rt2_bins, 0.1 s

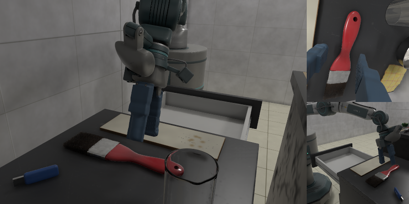R 811 404 70, 40 9 -91, 89 20 41, 60. Camera 1120 661 293, -76 -54 -36, -59 81 3

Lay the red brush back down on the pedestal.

0 121 126 140 128 128 128 86
